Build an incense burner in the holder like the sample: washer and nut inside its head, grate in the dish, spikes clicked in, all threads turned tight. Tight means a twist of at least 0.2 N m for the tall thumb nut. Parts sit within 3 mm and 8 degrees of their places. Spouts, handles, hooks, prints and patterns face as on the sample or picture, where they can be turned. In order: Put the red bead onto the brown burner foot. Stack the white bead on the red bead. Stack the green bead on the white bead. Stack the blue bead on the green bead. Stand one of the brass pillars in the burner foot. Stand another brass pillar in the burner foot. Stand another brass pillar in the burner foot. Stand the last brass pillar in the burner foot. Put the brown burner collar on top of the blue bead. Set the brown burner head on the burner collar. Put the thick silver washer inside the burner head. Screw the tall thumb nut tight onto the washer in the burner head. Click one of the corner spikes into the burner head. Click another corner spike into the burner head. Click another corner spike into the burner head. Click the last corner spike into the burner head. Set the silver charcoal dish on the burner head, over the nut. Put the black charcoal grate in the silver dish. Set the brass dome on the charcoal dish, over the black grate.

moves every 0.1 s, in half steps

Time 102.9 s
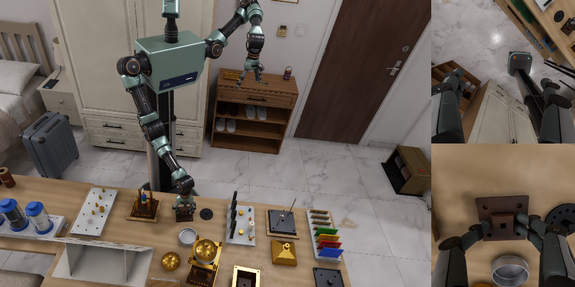C542 R487835483500600501599500514045t500468645i512530646m488531647e442739536 L563698601500600500419500441126t500575645i512426647m488426647e559624679

Rt500505500i500495500m500495500
Rt500505500m500494500
Rt500505500i500496500m500494500
Rt500501500i500499500m500499500
Rt500507498i500495499m500495498
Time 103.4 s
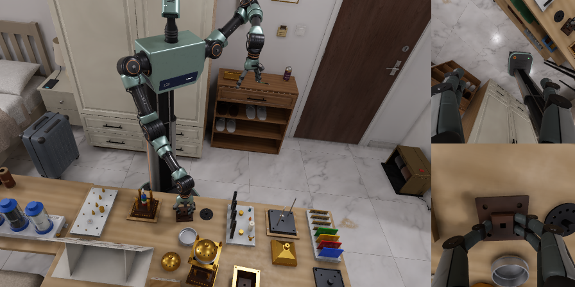C542 R487836483500600501599500514037t500473646i512526646m488526647e442739536 L563698601500600500419500441126t500575645i512426647m488426647e559624679

Rt500513496i500491498m500490497
Rt500517494i500488497m500487496
hold
R498496500t500516495i500487497m500486496
R494484501
R486470502500502500500
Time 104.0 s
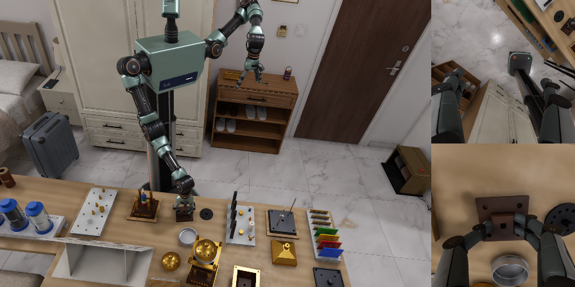C542 R487834482500600501599500514035t500474645i512526647m488526647e442739537 L563698601500600501419500441126t500575645i512426647m488426647e559624679

R468456502500504500500
R450446500500506500500
R436436499500506500500
R427428496500506500500
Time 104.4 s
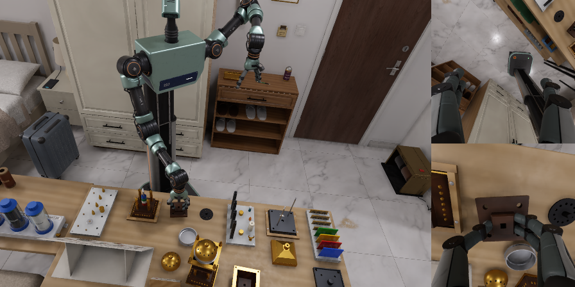C542 R478823482500600500599500510035t500474645i512526647m488526647e431745544 L563698601500600500419500441126t500575645i512426647m488426647e559624679

R429422496500504500500
R433420496500504500500
R437418495500506500500
R437416495500506500500
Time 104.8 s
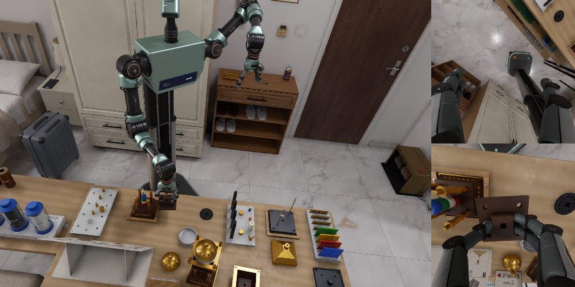C542 R463807482500600500600500507035t500474645i512526647m488526647e417748546 L563698601500600500419500441126t500575645i512426647m488426647e559624679

R437414497500506500500
R438416501502508500500
R434426507502508500500
R429442516500510500500
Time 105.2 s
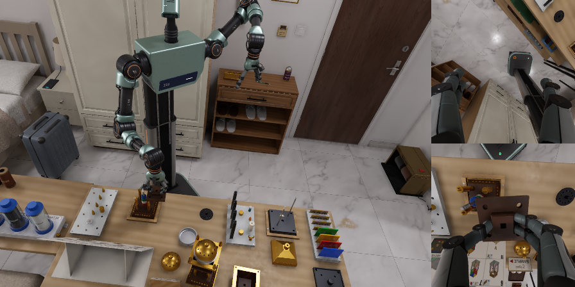C542 R450789482500600500600500502035t500474645i512526647m488526647e401746543 L563698601500600500419500441126t500575645i512426647m488426647e559624679

R426468523500510500500
R425488529502510500500
R440504525502508500500
R462510516500506500500
